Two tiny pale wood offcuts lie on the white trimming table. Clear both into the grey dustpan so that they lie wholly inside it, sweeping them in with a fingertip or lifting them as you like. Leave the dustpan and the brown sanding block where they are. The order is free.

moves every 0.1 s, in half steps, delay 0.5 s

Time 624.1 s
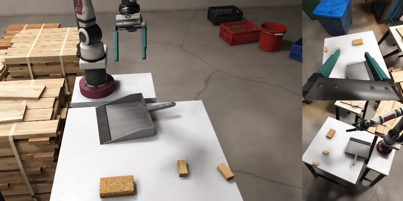C537 R479610453503572431401513509080

hold
R507504495500498500500
R520510491500496500500
R542522480500492502500
R565536472499486504500
R581550465499480504500
R589556464497476504500
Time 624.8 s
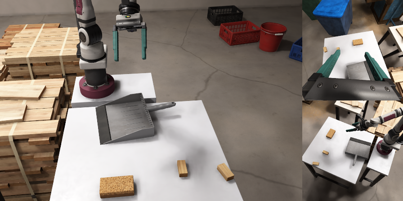C537 R479610453503572431401513509080

R591562464497474506500
R589564464497474506500
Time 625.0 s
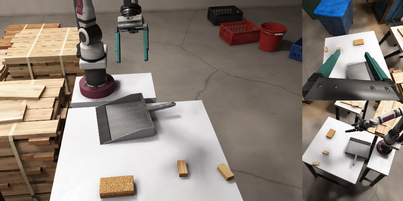C537 R484612451505572431401513507080

R587568464497474504500
R587570465497474504500
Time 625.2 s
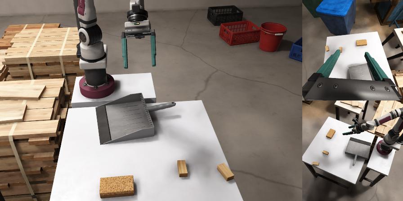C537 R489616449507572431401511502080

R586572467499474506500
R584572467499474506500
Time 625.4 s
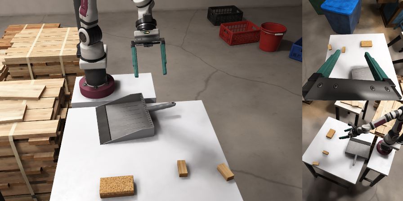C537 R499622445511572431401509494080

R582574469497476504500
R580576468498478502500
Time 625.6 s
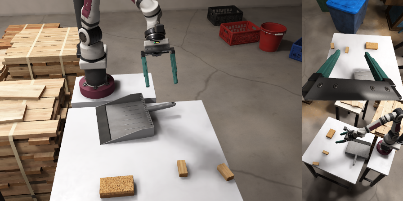C537 R507629441515572432401507485080

R578578466498480502500
R576578466498482502500
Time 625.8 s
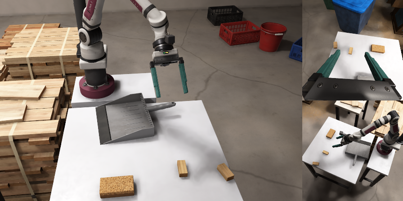C537 R516636437519572433403504477080

R575580466496486499500
R575580464496488497500
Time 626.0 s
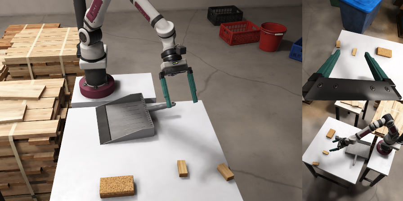C537 R525644434523572435405502469080

R571580461494490497500
R566578458493490495500
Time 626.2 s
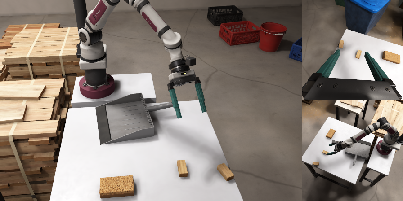C537 R533652431526572436407500462080

R555566462493492495500
R540552468495494495500
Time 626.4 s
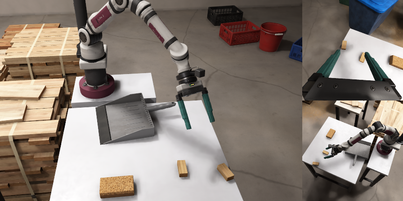C537 R540660427529572437410499457080

R528536478495496495500
R517522484
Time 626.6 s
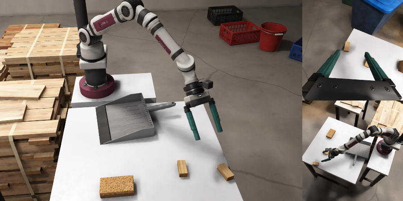C537 R548668423531572438411499454080

R510510491
R505504497498500498500
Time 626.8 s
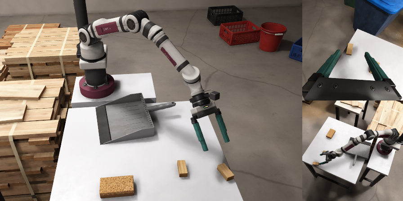C537 R554677419534570437413499451080

hold
R500500500
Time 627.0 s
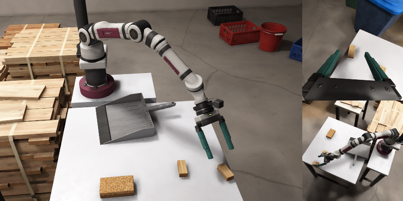C537 R558681417536569437413499450080

R500500500500500500480
R501504496
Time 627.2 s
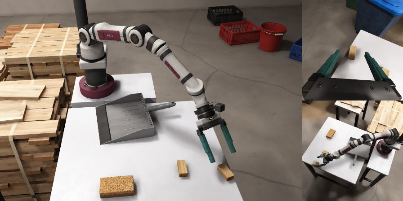C537 R559683415537568436414500450080

R503512492
R507526485
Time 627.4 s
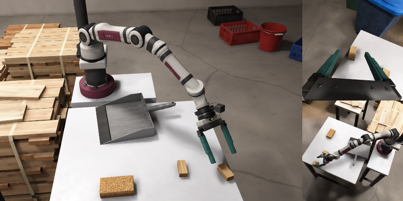C537 R559684415537567436414500450080

R514540478
R512544478
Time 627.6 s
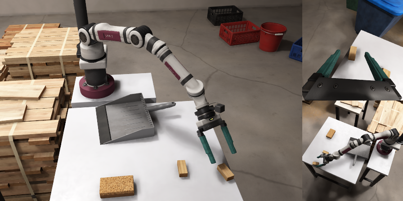C537 R559684415537567436414500450080

R509538483
R506528489
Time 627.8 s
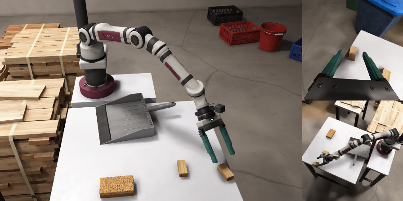C537 R559684415537567436414500450061

R503520492
R503512496
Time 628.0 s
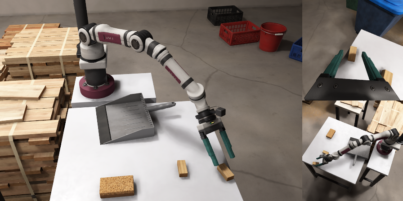C537 R560687413537567436413500450060

hold
hold
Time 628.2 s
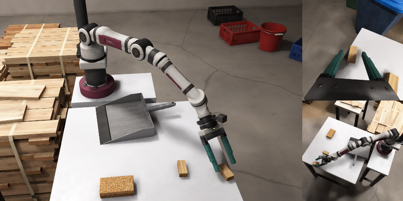C537 R561692411537567436413500450060

R500500498500500500460
R500500498500500500460
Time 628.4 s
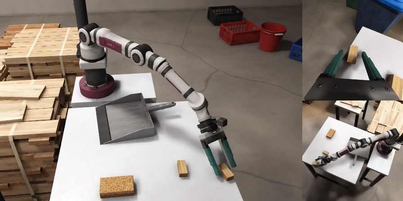C537 R562695410537567436413500450060

R500500500500500500460
R500500500500500500460
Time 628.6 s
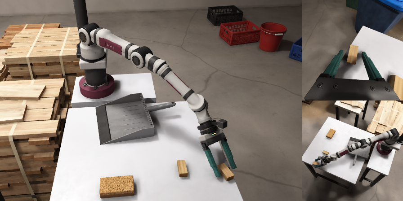C537 R562696410537567436414500450060

R500500500500500500461
hold
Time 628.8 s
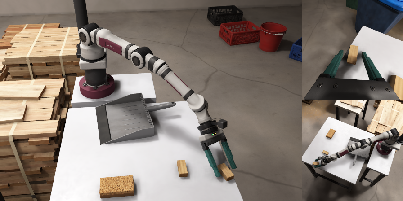C537 R562696410537567436414500450060

hold
R500492500
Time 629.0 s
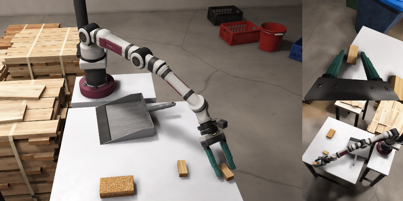C537 R562696410537567436413500450046

R498480502
R493462505
